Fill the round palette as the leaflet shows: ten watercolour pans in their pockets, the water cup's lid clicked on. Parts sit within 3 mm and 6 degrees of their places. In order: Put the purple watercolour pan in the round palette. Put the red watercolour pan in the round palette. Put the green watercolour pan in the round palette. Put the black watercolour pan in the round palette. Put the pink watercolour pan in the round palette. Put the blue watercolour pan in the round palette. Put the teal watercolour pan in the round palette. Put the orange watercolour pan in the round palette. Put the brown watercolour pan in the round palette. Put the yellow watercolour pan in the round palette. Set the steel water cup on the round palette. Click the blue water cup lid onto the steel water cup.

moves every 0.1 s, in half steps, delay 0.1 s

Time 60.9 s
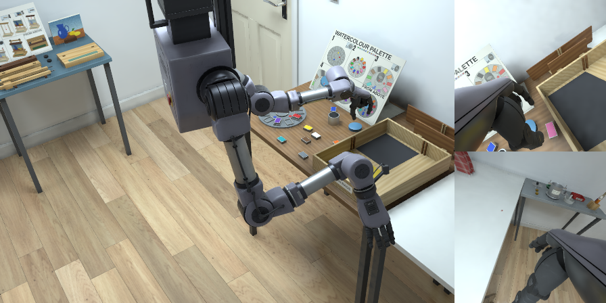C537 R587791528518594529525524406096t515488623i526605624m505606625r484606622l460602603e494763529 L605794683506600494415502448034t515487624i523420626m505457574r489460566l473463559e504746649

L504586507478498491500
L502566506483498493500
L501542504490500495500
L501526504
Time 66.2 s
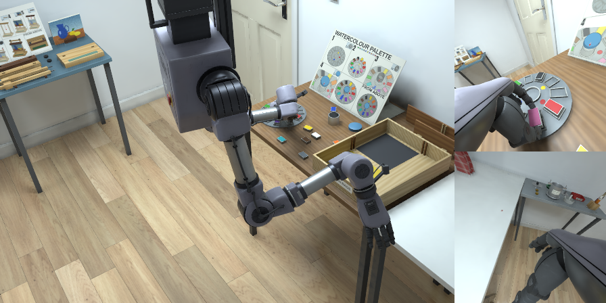C537 R587791528518594529525524406096t515488623i526605624m505606625r484606622l460602603e494763529 L535813717524596510543499410019t515478624i522432625m505455564r488458557l472461552e461765655

hold
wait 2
L500502500
L501508502500498500500
L501512504500496500500
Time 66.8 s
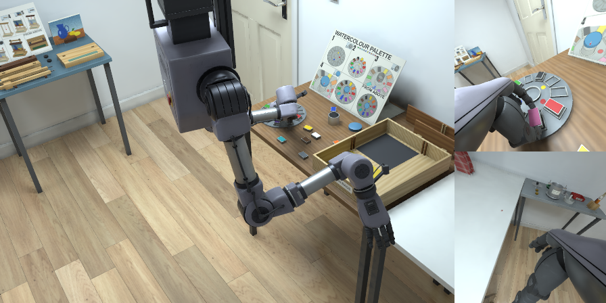C537 R587791528518594529525524406096t515488623i526605624m505606625r484606622l460602603e494763529 L535814717524597510544499410019t515478624i522432625m505455564r488458557l472461552e461764655

L501510504
L500510500
L500508500
hold
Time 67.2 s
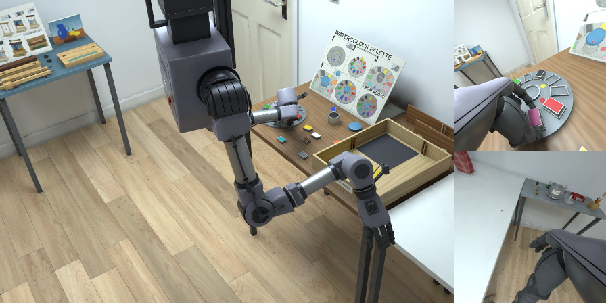C537 R587791528518594529525524406096t515488623i526605624m505606625r484606622l460602603e494763529 L535816718524597511545499411019t515478624i522432625m505455564r488458557l472461552e461764655

hold
L500500500
Lt502493499
L499502498t501497500i500504500
Lt499500500i500499500
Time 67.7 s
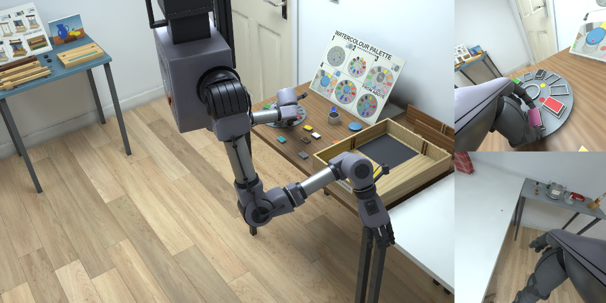C537 R587791528518594529525524406096t515488623i526605624m505606625r484606622l460602603e494763529 L535816718524597511545499411019t515478624i522432625m505455564r488458557l472461552e461764655

L500502500t500501500
hold
Lt500501500i500499500
Lt500502500i500498500
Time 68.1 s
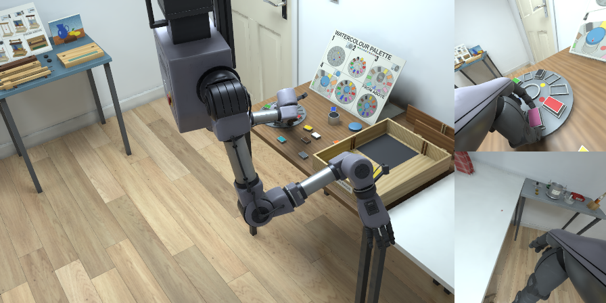C537 R587791528518594529525524406096t515488623i526605624m505606625r484606622l460602603e494763529 L535817718524597511545499411022t515480624i522431626m505455564r488458557l472461552e461764655

Lt500506500i501493500m500500501r500500501l500500501
Lt501507500i501492500m500501505r500501504l500501504
L500490500t500504500m500500506r500501505l500501505
L500476500t500501500i500498500m500500506r500501505l500501505
